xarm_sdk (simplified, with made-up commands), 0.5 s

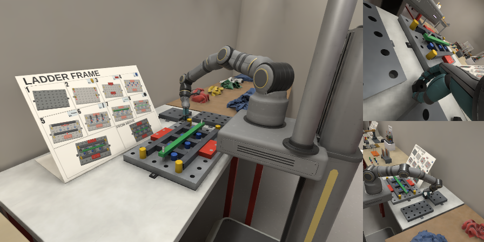R 477 -152 2, 0 0 -100, -42 91 0, 28, tips 13 18 104, 20 59 105, 5 59 105. Base. Camera -10 747 388, 46 -81 -37, -86 -51 3
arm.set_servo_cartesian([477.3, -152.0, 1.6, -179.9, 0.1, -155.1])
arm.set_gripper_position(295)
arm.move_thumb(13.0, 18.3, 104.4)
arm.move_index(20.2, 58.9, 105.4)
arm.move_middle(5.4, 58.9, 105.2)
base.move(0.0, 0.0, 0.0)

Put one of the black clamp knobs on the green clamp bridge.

arm.set_servo_cartesian([455.7, -89.0, 59.4, -179.8, 0.2, -144.3])
arm.set_gripper_position(142)
arm.move_thumb(13.7, 32.3, 101.4)
arm.move_index(19.3, 50.8, 103.5)
arm.move_middle(5.4, 51.9, 103.2)
base.move(0.0, -0.2, 0.0)
